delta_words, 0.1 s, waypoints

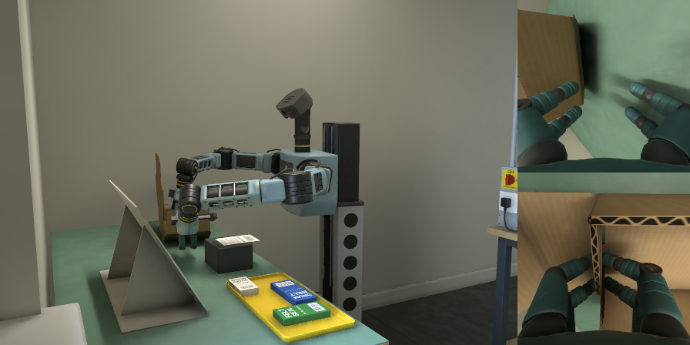R -329 433 1825, -19 98 -6, 29 0 -96, 0, tips 18 -10 128, 19 4 125, -19 5 124, -19 -8 125. L -243 401 1466, -20 69 69, 19 72 -66, 58, tips 19 37 119, 19 -37 120, -19 -37 120, -19 36 120. Base. Camera 456, 0 13 99, 100 1 0

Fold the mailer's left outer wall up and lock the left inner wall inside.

R down 6 tipaway 0t500508497i500492496m500486492r500515491 L left 11 up 4 away 30 tipaway 2 open 1t500500500i500499500m500499500r500500499 B500500500
